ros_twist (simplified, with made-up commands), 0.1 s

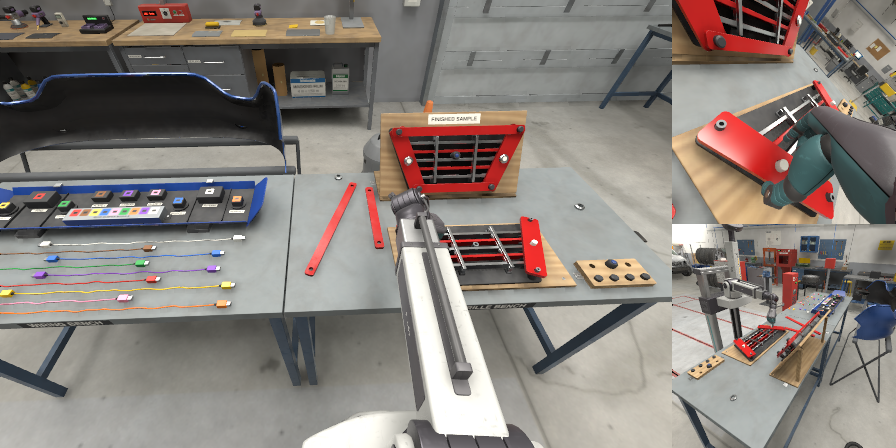R 641 -146 73, 1 2 -100, 33 -94 -2, 40, tips 15 5 122, 15 85 123, 6 36 86, -9 31 77, -18 32 69. Base. Head -3 47. Camera 33 166 803, 68 -4 -73, -5 -100 0

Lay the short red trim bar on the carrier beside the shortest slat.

twist: {linear: {x: 0.217, y: 0.141, z: 0.030}, angular: {x: 0.00, y: -0.02, z: -0.37}}
gripper: {position: 0.027}
thumb: {thumb_x: 0.000, thumb_y: 0.038, thumb_z: 0.000}
index: {index_x: 0.000, index_y: 0.000, index_z: 0.000}
middle: {middle_x: 0.000, middle_y: 0.000, middle_z: 0.000}
ring: {ring_x: 0.000, ring_y: 0.000, ring_z: 0.000}
little: {little_x: 0.000, little_y: 0.000, little_z: 0.000}
cmd_vel: {linear: {x: 0.000, y: 0.000}, angular: {z: 0.00}}
head: {pan: 0.00, tilt: 0.00}
